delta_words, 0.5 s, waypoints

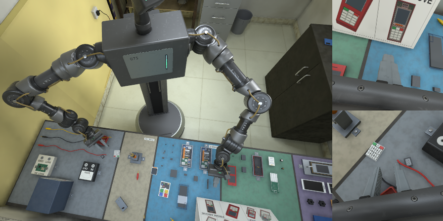R -432 1057 210, 43 79 -45, -73 0 -69, 25. L 250 1028 -9, -11 70 -71, -99 0 15, 0. Base. Camera 1113, -2 91 40, 100 3 0

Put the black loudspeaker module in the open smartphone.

R left 21 down 38 near 51 ccw 3 L right 0 open 1 B500500500
